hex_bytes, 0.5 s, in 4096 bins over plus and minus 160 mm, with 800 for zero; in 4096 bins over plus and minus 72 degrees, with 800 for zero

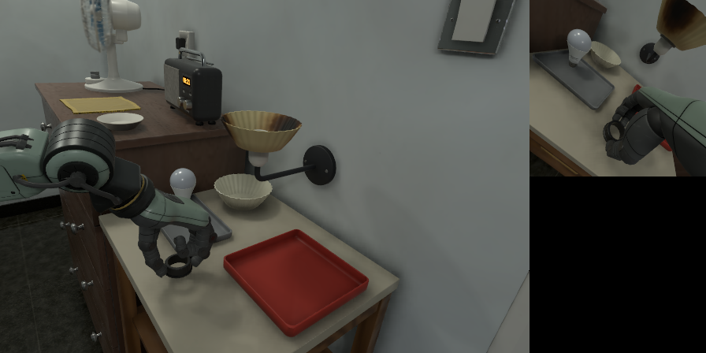R -123 380 462, 1 100 1, 75 -2 66, 40, tips 20 29 148, 30 88 149, 8 88 149, -13 49 75. Camera 421, 3 40 91, 100 -9 0

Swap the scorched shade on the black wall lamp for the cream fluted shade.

8388D12476FD7F781BCB68058717EA8017C87FF8007CA7F98008157CA
